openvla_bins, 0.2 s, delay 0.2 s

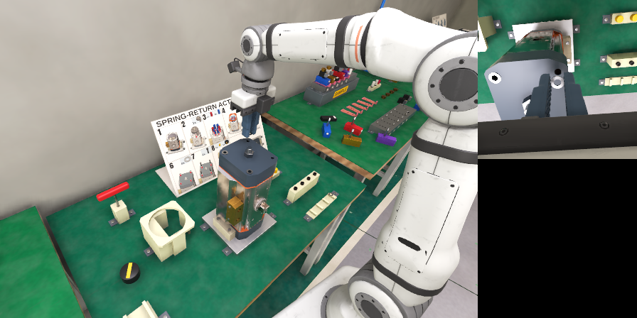R 28 -76 695, -8 76 65, 73 -39 56, 15. Base. Camera 1451, 8 -76 -65

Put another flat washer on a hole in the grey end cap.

127 133 133 128 128 128 21 128 128 128
